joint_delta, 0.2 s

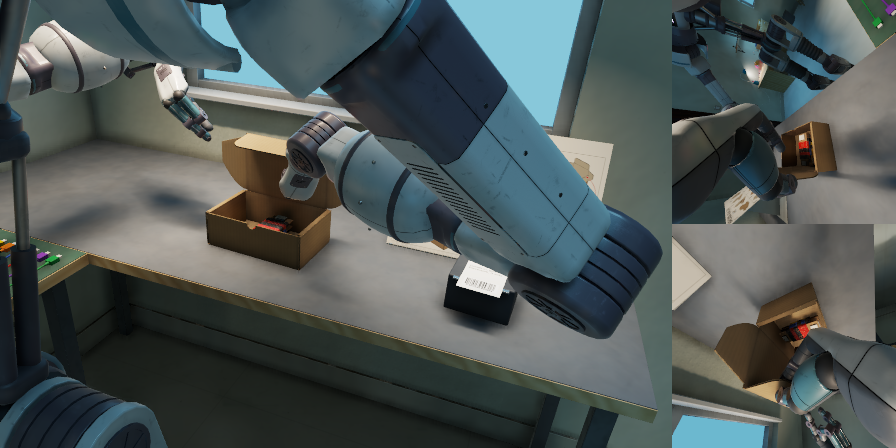R joints 34 44 -58 120 16 -42 -125, 623 -32 207, 89 44 6, -8 29 -95, 0, tips 20 43 153, 26 60 154, 9 56 79. L joints 50 37 -34 78 101 -100 -137, 671 213 222, 29 -54 -79, 89 46 1, 27, tips 21 -25 153, 22 -91 155, 8 -54 93. Torso joints 567. Base. Camera -349 -413 575, 86 26 -44, 31 -95 5

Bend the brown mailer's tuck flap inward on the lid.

R549515484517610454498501t506513496i500498499m500499501 L500500500500500500500499t500500500i500500500m500500499 B500500500
